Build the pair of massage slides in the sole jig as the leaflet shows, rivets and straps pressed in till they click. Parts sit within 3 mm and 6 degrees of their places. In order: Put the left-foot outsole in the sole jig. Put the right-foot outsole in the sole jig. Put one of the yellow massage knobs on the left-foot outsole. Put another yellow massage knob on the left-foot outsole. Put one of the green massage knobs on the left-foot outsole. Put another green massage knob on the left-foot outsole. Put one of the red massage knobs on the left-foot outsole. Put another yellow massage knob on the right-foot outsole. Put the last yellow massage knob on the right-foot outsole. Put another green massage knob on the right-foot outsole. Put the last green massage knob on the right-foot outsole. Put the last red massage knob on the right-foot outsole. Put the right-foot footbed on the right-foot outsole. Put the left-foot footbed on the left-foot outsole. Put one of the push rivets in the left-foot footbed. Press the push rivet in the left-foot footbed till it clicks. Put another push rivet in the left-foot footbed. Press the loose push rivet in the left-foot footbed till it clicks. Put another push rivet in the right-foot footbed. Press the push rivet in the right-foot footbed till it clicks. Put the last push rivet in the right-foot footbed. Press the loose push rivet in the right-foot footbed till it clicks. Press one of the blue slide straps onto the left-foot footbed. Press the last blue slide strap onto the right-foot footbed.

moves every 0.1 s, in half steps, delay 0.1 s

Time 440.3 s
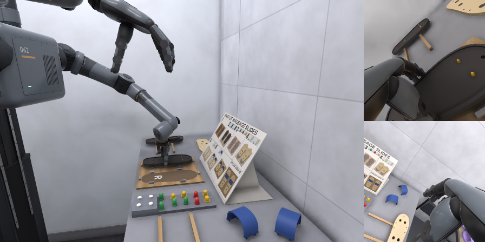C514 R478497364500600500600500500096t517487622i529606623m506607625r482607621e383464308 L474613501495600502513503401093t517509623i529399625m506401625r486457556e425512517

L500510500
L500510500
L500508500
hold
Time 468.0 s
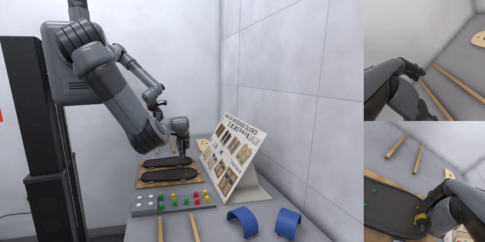C514 R497607498500600500513500599007t517535623i525559624m506557625r486543556e473544389 L462578555500600500486500401096t517512622i529394624m506393625r487460567e406468565

R503510499
R501512498
R502512496
R501510498
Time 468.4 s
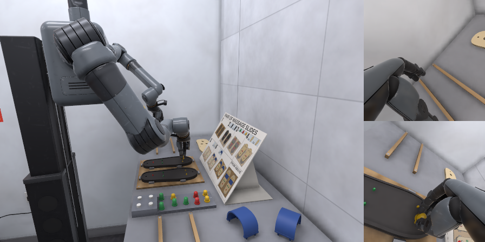C514 R498609498500600500513500599007t517535623i525559624m506557625r486543556e473544389 L462578555500600500486500401096t517512622i529394624m506393625r487460567e406468565

R500510500
R500510500
R501512498
R501512498
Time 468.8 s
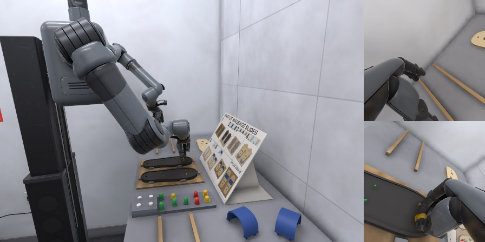C514 R498611498500600500513500599007t517535623i525559624m506557625r486543556e472544390 L462578555500600500486500401096t517512622i529394624m506393625r487460567e406468565

R499510497
R499506497
hold
hold
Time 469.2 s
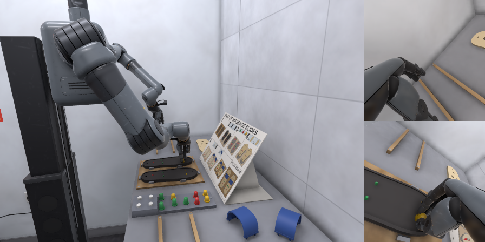C514 R498613497500600500513499599007t517535623i525559624m506557625r486543556e472545390 L462578555500600500486500401096t517512622i529394624m506393625r487460567e406468565

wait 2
R501502498
hold
Rt501511496i500494498m500493497
Rt501513496i499493498
Rt501514495m500492496
Rt501512496m500493497
Rt500505499i500497499m500497499
Rt500499500i500501500m500501500
Rt500499500
Rt500498500i500502500m500502500
Rt500498500i500502500m500502500
Rt500496500i500504500m500504500
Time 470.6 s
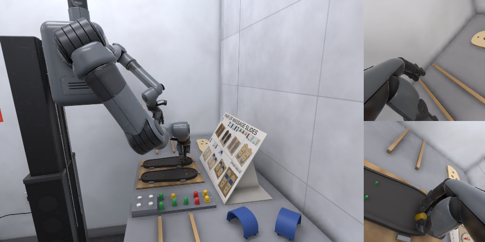C514 R498613497501600500513500599010t517533623i525561625m506559625r486543556e472545390 L462578555500600500486500401096t517512622i529394624m506393625r487460567e406468565

Rt500497500i500504500m500504500
Rm500504500r500499501
Rt500499500i500501500m500503500r500499505
Rt500499500r500499505
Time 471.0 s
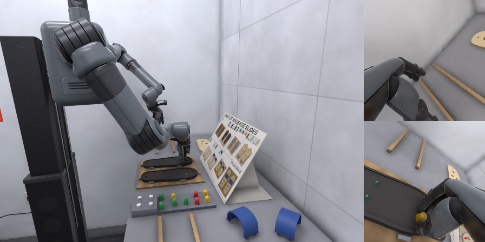C514 R498613497500600500513500599018t517530623i525565625m506563625r486543556e472545390 L462578555500600500486500401096t517512622i529394624m506393625r487460567e406468565

Rr500499505
R500496500r500499505
R499480497500502500500r500499505
R501462494r500499504
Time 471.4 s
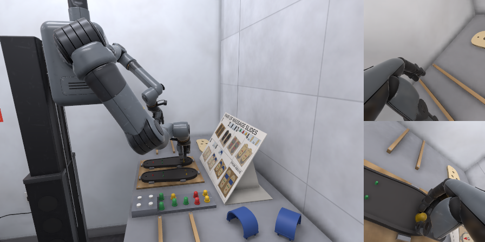C514 R498613497500600500513500599020t517529623i525565624m506565625r487541562e472545390 L462578555500600500486500401096t517512622i529394624m506393625r487460567e406468565

R496454470500506500500
R494456439500512500500
R490470413500516500500
R489484399499520502500
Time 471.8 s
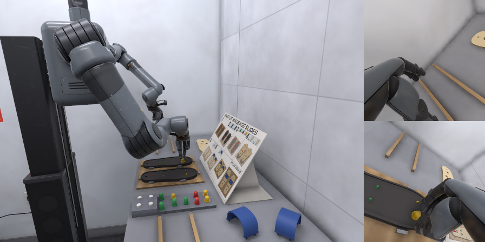C514 R497604491501600500518500598020t517529623i525565624m506565625r487540566e470545381 L462578555500600500486500401096t517512622i529394624m506393625r487460567e406468565

R489494395499522502500
R489500395498520499500
R488502397498520499500
R488500397499520502500
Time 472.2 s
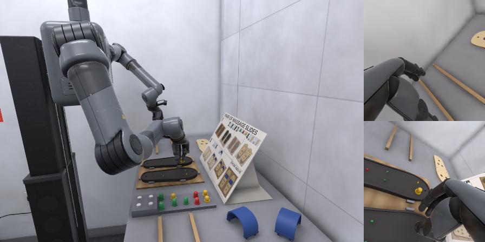C514 R494602471500600501531499595020t517529623i525565624m506565625r487540566e459546361 L462578554500600500486500401096t517512622i529394624m506393625r487460567e406468565

R486500396499520502500
R487500394498522499500
R489500395498522499500
R488502397497520501500
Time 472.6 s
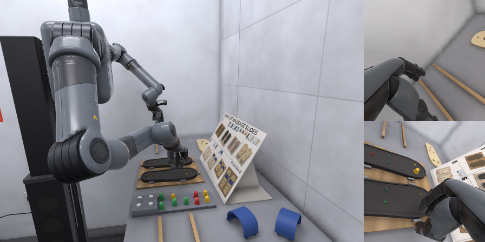C514 R491602448500600500545500589020t517529623i525565624m506565625r487540566e445540343 L462578555500600500486500401096t517512622i529394624m506393625r487460567e406468565

R489508404499518502500
R490514413500516500500
R491522440498512499500
R495528467498508499500
